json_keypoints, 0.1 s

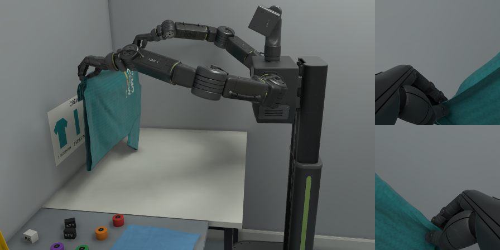R 702 -317 505, 50 -2 -86, 86 -4 50, 0, tips 14 31 104, 19 44 106, 6 44 107, -11 39 102, -23 40 91. L 729 289 505, 65 -2 -76, -76 3 -65, 0, tips 14 -34 103, 19 -46 107, 5 -45 106, -11 -39 102, -24 -40 92. Base. Camera 200 1500 775, 13 -93 -34, -99 -13 -3
{"right": {"points": [641.8, -314.0, 608.6, 693.3, -316.5, 499.9, 710.6, -317.3, 509.9], "thumb": [14.3, 31.3, 104.4], "index": [18.7, 44.3, 106.2], "middle": [5.6, 43.7, 106.6], "ring": [-11.0, 38.6, 101.9], "little": [-23.1, 39.9, 91.5]}, "left": {"points": [650.8, 292.2, 595.8, 721.3, 289.5, 498.1, 736.5, 288.9, 511.2], "thumb": [13.5, -34.1, 103.4], "index": [19.1, -45.9, 106.6], "middle": [5.2, -44.6, 106.3], "ring": [-10.7, -38.5, 102.3], "little": [-23.7, -39.8, 92.2]}, "base": [0.0, 0.0, 0.000]}

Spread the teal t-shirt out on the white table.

{"right": {"points": [630.7, -314.4, 592.0, 670.2, -315.6, 478.3, 688.5, -316.4, 486.4], "thumb": [17.2, 64.4, 86.4], "index": [15.5, 23.7, 96.0], "middle": [4.1, 31.8, 99.9], "ring": [-10.9, 38.4, 101.8], "little": [-23.0, 39.9, 91.5]}, "left": {"points": [631.4, 293.0, 574.7, 697.8, 290.8, 474.3, 713.8, 290.1, 486.9], "thumb": [17.0, -64.0, 86.3], "index": [15.3, -23.7, 96.3], "middle": [4.4, -32.6, 99.8], "ring": [-10.6, -39.0, 102.1], "little": [-23.6, -39.7, 92.2]}}
